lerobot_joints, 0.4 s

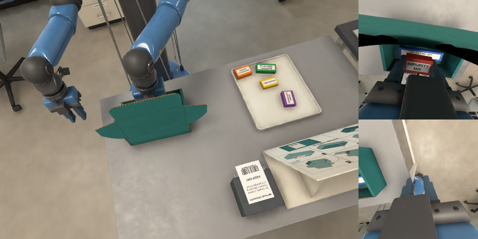R joints 10 -4 107 2 -95 -10, 434 -271 112, 14 1 -99, 1 -100 0, 28. L joints -30 13 87 0 -101 27, 460 1 116, 0 1 -100, -4 -100 -1, 58. Torso joints 798. Base. Camera 862 73 805, -43 0 -90, 19 98 -10
{"right_j1.pos": 9.9, "right_j2.pos": -4.3, "right_j3.pos": 107.3, "right_j4.pos": 1.7, "right_j5.pos": -95.0, "right_j6.pos": -10.4, "right_grip.pos": 30, "left_j1.pos": -29.7, "left_j2.pos": 13.1, "left_j3.pos": 87.4, "left_j4.pos": -0.5, "left_j5.pos": -100.9, "left_j6.pos": 27.2, "left_grip.pos": 62, "t1.pos": 798.4, "forward.pos": 0.0, "left.pos": 0.0, "turn_left.pos": 0.0}

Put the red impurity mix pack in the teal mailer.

{"right_j1.pos": 9.9, "right_j2.pos": -4.4, "right_j3.pos": 107.5, "right_j4.pos": 1.8, "right_j5.pos": -95.1, "right_j6.pos": -10.3, "right_grip.pos": 30, "left_j1.pos": -34.3, "left_j2.pos": 21.7, "left_j3.pos": 73.5, "left_j4.pos": -0.1, "left_j5.pos": -95.3, "left_j6.pos": 34.9, "left_grip.pos": 56, "t1.pos": 798.4, "forward.pos": 0.0, "left.pos": -0.1, "turn_left.pos": 0.0}
